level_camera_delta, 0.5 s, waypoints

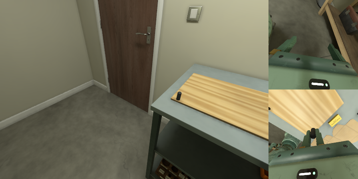R 514 150 413, 0 100 0, 97 0 25, 17. L -285 855 -418, 29 51 -81, -82 -31 -48, 110. Base. Head -14 34. Camera 1238, 0 56 83, 100 0 0

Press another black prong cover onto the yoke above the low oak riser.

R500500500500501500483 L500500500501500499500 B497484486
